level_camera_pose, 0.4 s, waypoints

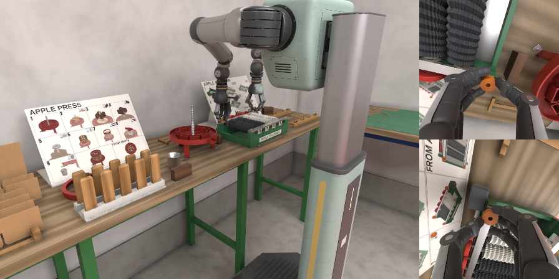R 267 388 1615, 1 100 0, 92 -1 -40, 22, tips 0 -18 144, 23 13 145, 0 22 147, -23 9 143. L 57 391 1395, -1 100 -1, -56 -1 -83, 22, tips 0 19 144, 23 -7 142, 0 -21 146, -23 -13 145. Base. Camera 499, 0 34 94, 100 1 0
R567597654501600500592499460022t500500500i500500500m500500500r500500500 L514598599499600499444499417022t500500500i500500500m500500500r500500500 B500500500

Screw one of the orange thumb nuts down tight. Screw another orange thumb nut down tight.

R566597654500600499519499402007t500521491i500492498m500481494r500498499 L513597599499600500400499499007t500479491i500501500m500516495r500507498
